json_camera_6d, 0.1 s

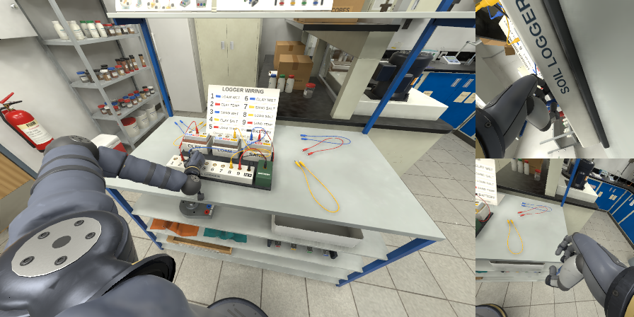R 489 102 290, -30 58 76, 51 -57 64, 15, tips 17 26 106, 17 68 108, 6 44 74, -9 40 66, -22 39 60. L -232 -2 752, -71 -27 65, -67 54 -51, 0, tips 15 -39 106, 18 -59 108, 6 -45 62, -10 -43 56, -22 -42 51. Base. Head 31 42. Camera 570, 0 -74 -67
{"right": {"position": [0.489, 0.102, 0.290], "rotation": [-0.805, -0.580, 0.126, 0.513, -0.574, 0.638], "gripper": 0.015, "thumb": [0.017, 0.026, 0.106], "index": [0.017, 0.068, 0.108], "middle": [0.006, 0.044, 0.074], "ring": [-0.009, 0.040, 0.066], "little": [-0.022, 0.039, 0.060]}, "left": {"position": [-0.232, -0.002, 0.752], "rotation": [0.217, 0.798, 0.562, -0.669, 0.541, -0.510], "gripper": 0.000, "thumb": [0.015, -0.039, 0.106], "index": [0.018, -0.059, 0.108], "middle": [0.006, -0.045, 0.062], "ring": [-0.010, -0.043, 0.056], "little": [-0.022, -0.042, 0.051]}, "base": [0.000, 0.000, 0.000], "head": [0.542, 0.734]}

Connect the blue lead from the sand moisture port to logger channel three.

{"right": {"position": [0.488, 0.101, 0.292], "rotation": [-0.805, -0.579, 0.128, 0.513, -0.572, 0.640], "gripper": 0.015, "thumb": [0.017, 0.026, 0.107], "index": [0.018, 0.068, 0.108], "middle": [0.007, 0.044, 0.074], "ring": [-0.009, 0.041, 0.065], "little": [-0.021, 0.039, 0.060]}, "left": {"position": [-0.234, 0.006, 0.759], "rotation": [0.214, 0.805, 0.553, -0.671, 0.532, -0.516], "gripper": 0.000, "thumb": [0.021, -0.054, 0.097], "index": [0.022, -0.043, 0.097], "middle": [0.006, -0.044, 0.063], "ring": [-0.011, -0.043, 0.056], "little": [-0.021, -0.041, 0.052]}, "base": [0.000, 0.000, 0.000], "head": [0.542, 0.734]}
